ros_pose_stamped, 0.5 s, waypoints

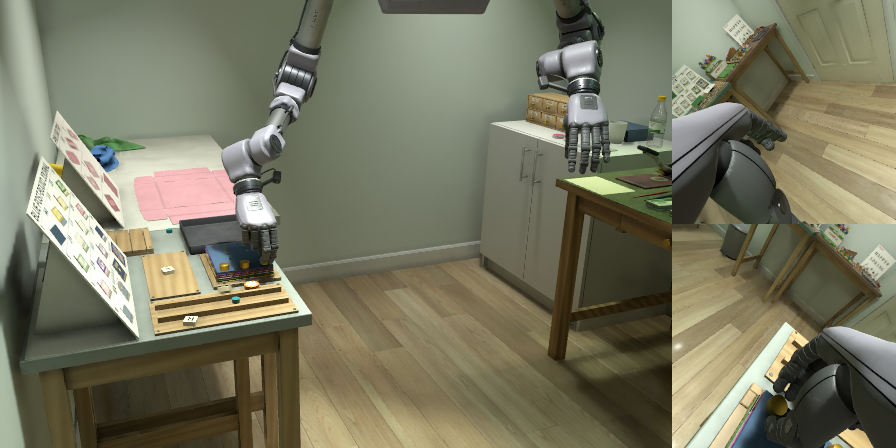R 331 -335 49, 0 -2 -100, 82 57 -1, 24, tips 15 27 124, 22 66 125, 5 66 125, -11 40 65, -27 38 59. L 217 313 266, 0 0 -100, -100 0 0, 96, tips 15 12 123, 26 -105 124, 5 -106 125, -16 -106 122, -40 -102 103. Base. Camera 1615 54 595, -93 -16 -33, -17 98 0
right_pose: {position: {x: 0.3309, y: -0.3351, z: 0.0494}, orientation: {x: 0.465, y: 0.885, z: -0.008, w: 0.002}}
right_gripper: {position: 0.0241}
right_thumb: {thumb_x: 0.0150, thumb_y: 0.0269, thumb_z: 0.1239}
right_index: {index_x: 0.0222, index_y: 0.0663, index_z: 0.1253}
right_middle: {middle_x: 0.0050, middle_y: 0.0658, middle_z: 0.1249}
right_ring: {ring_x: -0.0113, ring_y: 0.0401, ring_z: 0.0655}
right_little: {little_x: -0.0271, little_y: 0.0379, little_z: 0.0590}
left_pose: {position: {x: 0.2165, y: 0.3134, z: 0.2656}, orientation: {x: 0.707, y: -0.707, z: 0.000, w: 0.000}}
left_gripper: {position: 0.0960}
left_thumb: {thumb_x: 0.0150, thumb_y: 0.0120, thumb_z: 0.1231}
left_index: {index_x: 0.0259, index_y: -0.1054, index_z: 0.1244}
left_middle: {middle_x: 0.0050, middle_y: -0.1062, middle_z: 0.1253}
left_ring: {ring_x: -0.0161, ring_y: -0.1063, ring_z: 0.1217}
left_little: {little_x: -0.0397, little_y: -0.1020, little_z: 0.1032}
base: {forward: 0.0000, left: 0.0000, turn_left: 0.000}

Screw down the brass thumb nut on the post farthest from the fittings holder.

right_pose: {position: {x: 0.3324, y: -0.3367, z: 0.0512}, orientation: {x: -0.097, y: 0.995, z: -0.002, w: 0.001}}
right_gripper: {position: 0.0244}
right_thumb: {thumb_x: 0.0151, thumb_y: 0.0268, thumb_z: 0.1239}
right_index: {index_x: 0.0220, index_y: 0.0668, index_z: 0.1250}
right_middle: {middle_x: 0.0050, middle_y: 0.0664, middle_z: 0.1247}
right_ring: {ring_x: -0.0115, ring_y: 0.0397, ring_z: 0.0656}
right_little: {little_x: -0.0274, little_y: 0.0378, little_z: 0.0591}
left_pose: {position: {x: 0.2169, y: 0.3138, z: 0.2658}, orientation: {x: 0.707, y: -0.707, z: 0.000, w: 0.000}}
base: {forward: 0.0000, left: 0.0001, turn_left: 0.000}
